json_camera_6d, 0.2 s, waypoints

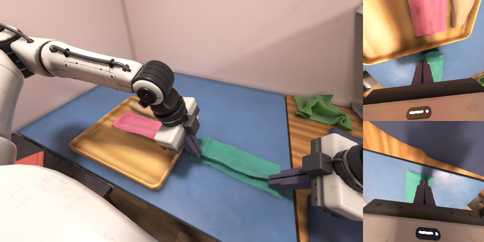R 240 153 381, -18 45 88, -40 78 -48, 2. L 45 93 449, 36 62 69, 41 -77 48, 2. Base. Head 32 42. Camera 397, 0 -74 -67
{"right": {"position": [0.240, 0.153, 0.381], "rotation": [0.898, 0.438, -0.045, -0.404, 0.779, -0.479], "gripper": 0.002}, "left": {"position": [0.045, 0.093, 0.449], "rotation": [-0.836, -0.110, 0.538, 0.412, -0.774, 0.481], "gripper": 0.002}, "base": [0.000, 0.000, 0.000], "head": [0.558, 0.733]}

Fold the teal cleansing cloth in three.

{"right": {"position": [0.239, 0.155, 0.381], "rotation": [0.898, 0.438, -0.044, -0.404, 0.779, -0.479], "gripper": 0.003}, "left": {"position": [0.045, 0.093, 0.449], "rotation": [-0.835, -0.111, 0.538, 0.412, -0.774, 0.480], "gripper": 0.003}, "base": [0.000, 0.000, 0.000], "head": [0.561, 0.733]}
